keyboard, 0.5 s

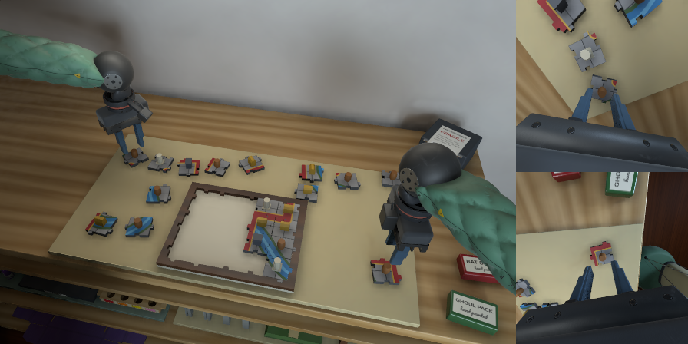R 269 636 440, 0 100 0, -6 0 -100, 34. L -307 672 773, 0 100 0, -77 0 -64, 34. Camera 733, 1 70 71, 100 -2 0

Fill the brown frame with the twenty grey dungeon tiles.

L> d1 f25
